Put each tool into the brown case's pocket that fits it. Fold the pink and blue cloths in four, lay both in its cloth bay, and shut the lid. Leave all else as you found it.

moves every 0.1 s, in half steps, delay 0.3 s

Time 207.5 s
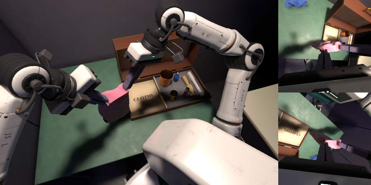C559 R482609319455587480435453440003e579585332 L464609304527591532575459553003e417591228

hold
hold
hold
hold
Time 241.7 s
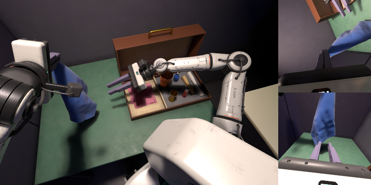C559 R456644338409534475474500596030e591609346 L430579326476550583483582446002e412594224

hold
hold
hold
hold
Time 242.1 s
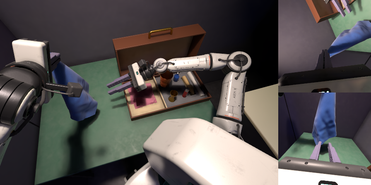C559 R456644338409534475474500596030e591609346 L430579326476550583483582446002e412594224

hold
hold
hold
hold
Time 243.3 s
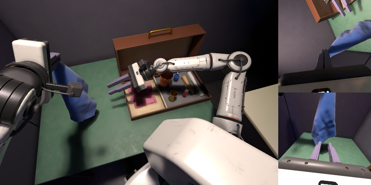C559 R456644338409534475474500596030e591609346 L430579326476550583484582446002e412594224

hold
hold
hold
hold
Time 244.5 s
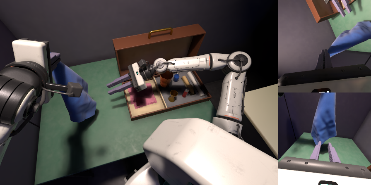C559 R456644338409534475474500596030e591609346 L430579326476550583484582446002e412594224

hold
hold
hold
hold
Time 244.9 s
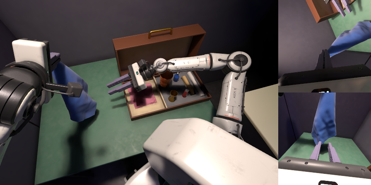C559 R456644338409534475474500596030e591609346 L430579326476550583484582446002e412594224

hold
hold
hold
hold
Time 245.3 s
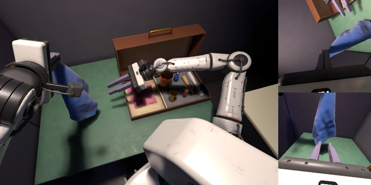C559 R456644338409534475474500596030e591609346 L430579326476550583484582446002e412594224

hold
hold
hold
hold
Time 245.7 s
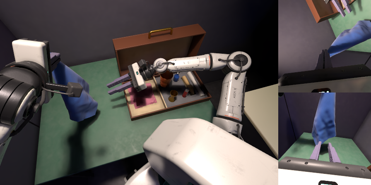C559 R456644338409534475474500596030e591609346 L430579326476550583484582446002e412594224

hold
hold
hold
hold
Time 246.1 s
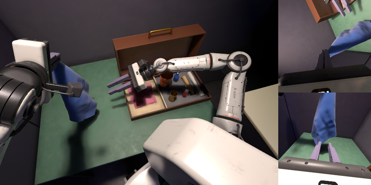C559 R456644338409534475474500596030e591609346 L430579326476550583484582446002e412594224

hold
hold
hold
hold
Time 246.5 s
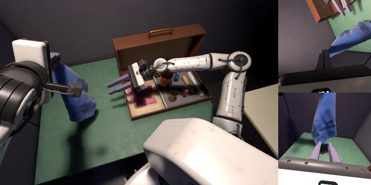C559 R456644338409534475474500596030e591609346 L430579326476550583484582446002e412594224

hold
hold
hold
hold
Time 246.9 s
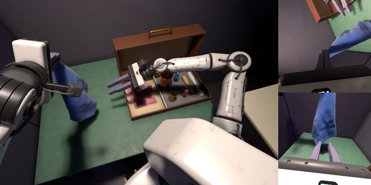C559 R456644338409534475474500596030e591609346 L430579326476550583484582446002e412594224

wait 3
R505500498500498500500 L503500499500504500500
R510500498 L506500496500510500500
R512500497500498500500 L512500492500518500500
R513500495500496500500 L518502490500524500500
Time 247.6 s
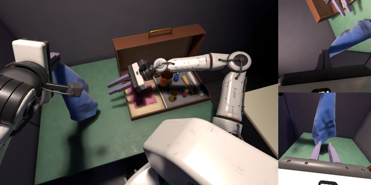C559 R456644338409534475473500596030e591609346 L430579326476550583483582446002e412594224

R514502493500494500500 L524502487498532499500
R516502494500494500500 L527502484498538499500
R523500493500494500500 L531500481498540499500
R529500489500492500500 L532502482497542501500
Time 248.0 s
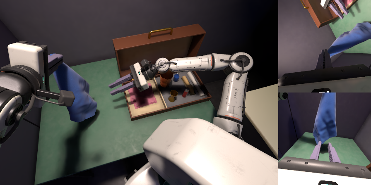C559 R459644337410534473471500596030e593610346 L433579325489550586475582449002e410597222

R531502490500490500500 L532502482497544501500
R530502492500490500500 L532502482497544501500
R531500490500492500500 L532502482497544501500
R534500489500490500500 L535504481497544501500
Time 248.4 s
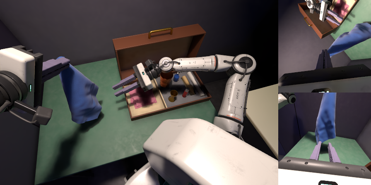C559 R464644335411534468466500594030e597612345 L440580321515552584461581457002e406602222

R533502491500490500500 L533504480497542501500
R531502490498490499500 L532502482497542501500
R532502488498490499500 L532502482497544501500
R531502490500492500500 L532502482499544502500
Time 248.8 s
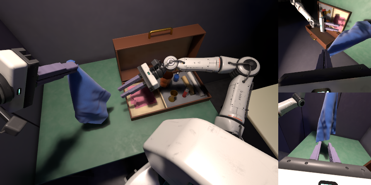C559 R471644333414534462460499591030e602614344 L447580316541553574448580471002e405606225

R526502492500492500500 L532502484499542502500
R520500494500494500500 L530502483499540502500
R515500496500496500500 L524502485499534502500
R512500497501496498500 L521502488499526502500
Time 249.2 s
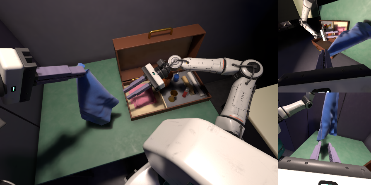C559 R478644331416534457454500589030e607617343 L454580312562555556441580488002e407607233

R512500497501496498500 L515502491499518502500
R510500498500496500500 L509500495500512500500
R508502497 L503500497500506500500
R503500499
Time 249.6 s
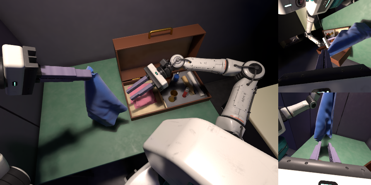C559 R481644330418534454451500587030e609618342 L459581309573556540439579502002e410606240

hold
hold
hold
hold
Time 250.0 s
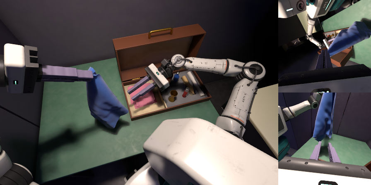C559 R483645329419534453450500586030e610619342 L460581309574556537439579504002e411606242

hold
hold
hold
hold
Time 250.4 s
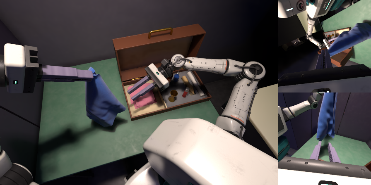C559 R483644329419534453450500586030e610619342 L460581309574556537439579504002e411606242

hold
hold
hold
hold
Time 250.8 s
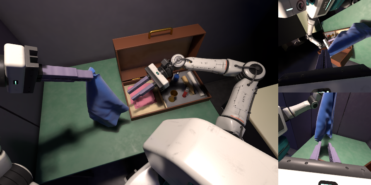C559 R482644329419534453450500586030e610619342 L460581309574556537439579504002e411606242

hold
hold
hold
hold
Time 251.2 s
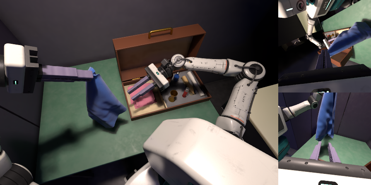C559 R482644329419534453450500586030e610619342 L460581309574556537439579504002e411606242

hold
hold
hold
hold
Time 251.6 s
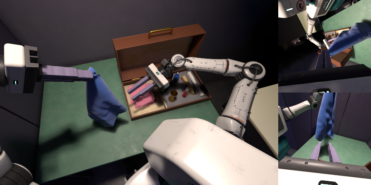C559 R482644329419534453450500586030e610619342 L460581309574556537439579504002e411606242

hold
hold
hold
hold
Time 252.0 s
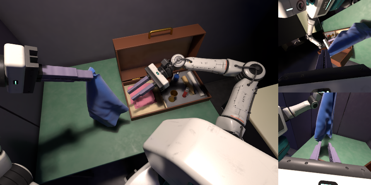C559 R482644329419534453450500586030e610619342 L460581309574556537439579504002e411606242

hold
hold
hold
hold
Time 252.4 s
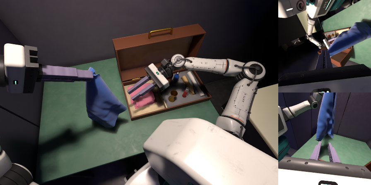C559 R482644329419534453450500586030e610619342 L460581309574556537439579504002e411606242

hold
hold
hold
hold
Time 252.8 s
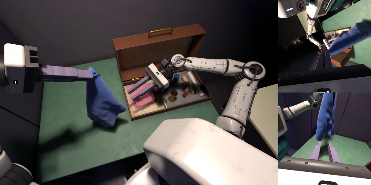C559 R482644329419534453450500586030e610619342 L460581309574556537439579504002e411606242

hold
hold
hold
hold
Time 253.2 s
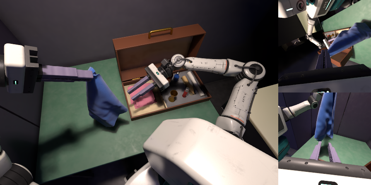C559 R482644329419534453450500586030e610619342 L460581309574556537439579504002e411606242

hold
hold
hold
hold
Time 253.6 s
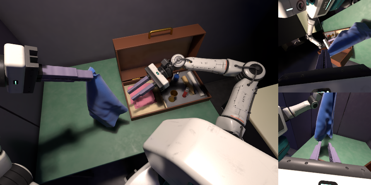C559 R482644329419534453450500586030e610619342 L460581309574556537439579504002e411606242

hold
hold
hold
hold
